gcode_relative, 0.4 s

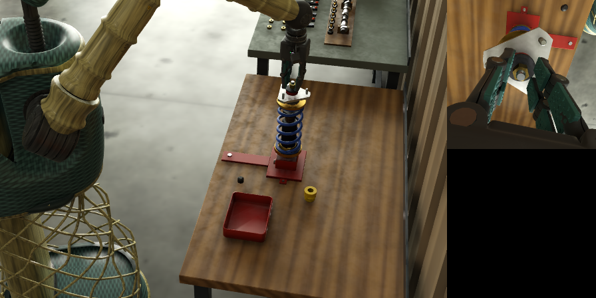R 793 1 343, 0 0 -100, -86 51 0, 29. Base. Camera 280 -1698 1490, 13 77 -63, 98 -17 0

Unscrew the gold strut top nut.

G91 G1 X0.3 Y-0.6 Z0.1 A0.0 B0.0 C0.0 S0.0
